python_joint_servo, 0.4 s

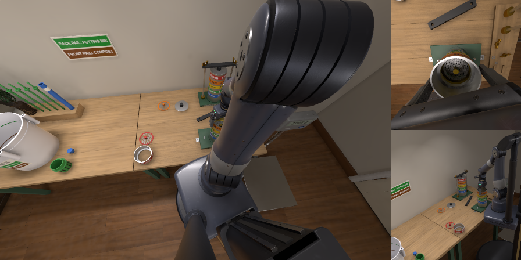R joints 32 11 122 1 47 -32, 290 -141 993, 1 0 -100, -1 -100 0, 110. Torso joints 547. Base. Head -23 61. Camera 1 128 1555, 45 -19 -87, -38 -92 0
arm.servo_j([0.556, 0.189, 2.123, 0.009, 0.817, -0.551])
arm.gripper.move(0.110)
torso.move(0.547)
base.move(0.000, 0.000, 0.000)
head.move(-0.394, 1.059)

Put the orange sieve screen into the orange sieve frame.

arm.servo_j([0.532, 0.102, 2.039, 0.006, 0.995, -0.524])
